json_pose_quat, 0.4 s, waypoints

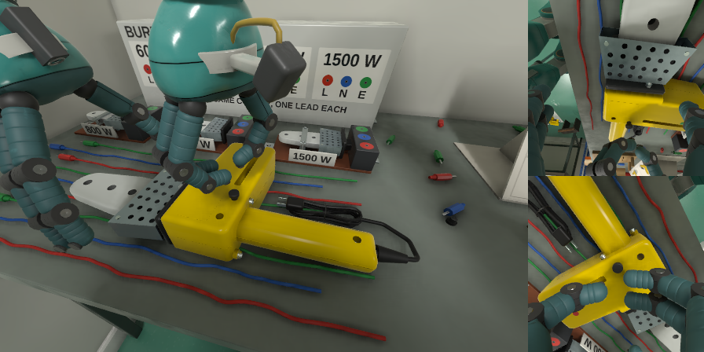R 355 99 106, 3 1 -100, -84 54 -2, 14, tips 0 -16 129, 12 15 130, -12 15 130. L 320 197 111, 0 -42 -91, 100 4 -1, 126, tips 0 75 145, 12 -74 147, -12 -74 147. Base. Head 14 40. Camera 191 20 249, 75 18 -64, 23 -97 0
{"right": {"position": [0.355, 0.099, 0.106], "rotation": [0.014, -0.480, 0.877, -0.003], "gripper": 0.014, "thumb": [0.000, -0.016, 0.129], "index": [0.012, 0.015, 0.130], "middle": [-0.012, 0.015, 0.130]}, "left": {"position": [0.320, 0.197, 0.111], "rotation": [0.152, 0.676, 0.704, -0.155], "gripper": 0.126, "thumb": [0.000, 0.075, 0.145], "index": [0.012, -0.074, 0.147], "middle": [-0.012, -0.074, 0.147]}, "base": [0.000, 0.000, 0.000], "head": [0.237, 0.697]}

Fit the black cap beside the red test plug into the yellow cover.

{"right": {"position": [0.352, 0.099, 0.065], "rotation": [0.019, -0.494, 0.869, -0.022], "index": [0.012, 0.016, 0.131]}, "left": {"thumb": [0.000, 0.074, 0.146]}}
